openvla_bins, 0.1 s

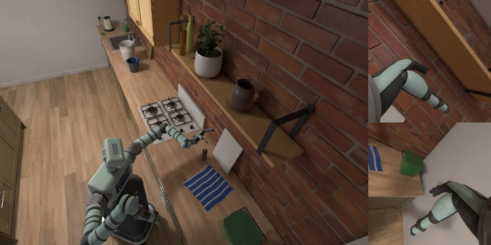R -172 519 1049, -4 68 73, 94 27 -21, 81, tips 13 -10 103, 18 89 104, 3 90 105. L 180 97 1411, 73 16 -67, -43 86 -27, 81, tips 13 10 103, 18 -89 104, 3 -90 105. Camera 1590, 3 -68 -73

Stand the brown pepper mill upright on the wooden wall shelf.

128 128 128 128 128 128 255 128 128 128 128 128 128 128 128 128 126 128 152 120 108 125 255 128 128 128 128 128 128 128 128 128
